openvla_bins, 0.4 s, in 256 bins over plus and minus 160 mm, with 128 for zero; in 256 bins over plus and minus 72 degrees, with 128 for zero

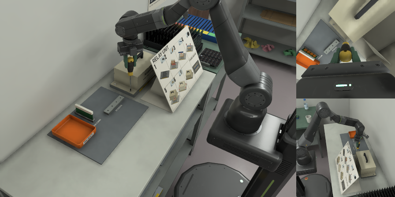R -87 -166 1263, -5 74 67, 92 -23 31, 31. Base. Camera 934, 5 -74 -68

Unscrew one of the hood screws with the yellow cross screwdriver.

129 128 128 124 187 182 51 128 128 128
